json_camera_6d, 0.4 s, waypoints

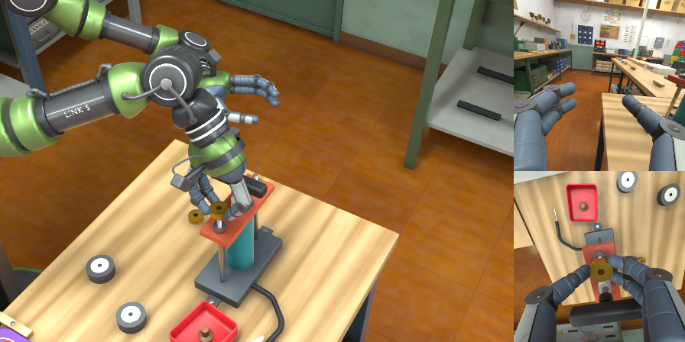R -57 57 1051, -1 70 71, -81 -42 40, 20, tips 0 -18 145, 12 19 146, -12 19 146. L 9 -123 1319, 85 38 -37, -52 60 -60, 60, tips 0 39 146, 12 -38 146, -12 -38 147. Base. Camera 1003, 0 -70 -71
{"right": {"position": [-0.057, 0.057, 1.051], "rotation": [-0.582, 0.577, -0.574, -0.813, -0.418, 0.405], "gripper": 0.020, "thumb": [0.000, -0.018, 0.145], "index": [0.012, 0.019, 0.146], "middle": [-0.012, 0.019, 0.146]}, "left": {"position": [0.009, -0.123, 1.319], "rotation": [0.007, -0.705, -0.709, -0.524, 0.601, -0.603], "gripper": 0.060, "thumb": [0.000, 0.039, 0.146], "index": [0.012, -0.038, 0.146], "middle": [-0.012, -0.038, 0.147]}, "base": [0.000, 0.000, 0.000]}

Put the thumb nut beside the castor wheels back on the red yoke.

{"right": {"position": [-0.056, 0.058, 1.052], "rotation": [-0.584, 0.575, -0.573, -0.812, -0.416, 0.411], "gripper": 0.005, "thumb": [0.000, -0.005, 0.139], "index": [0.012, 0.007, 0.143], "middle": [-0.012, 0.006, 0.142]}, "left": {"position": [0.008, -0.123, 1.319], "rotation": [0.000, -0.706, -0.708, -0.521, 0.604, -0.603], "gripper": 0.060, "thumb": [0.000, 0.039, 0.146], "index": [0.012, -0.038, 0.146], "middle": [-0.012, -0.038, 0.147]}, "base": [0.000, 0.000, 0.000]}
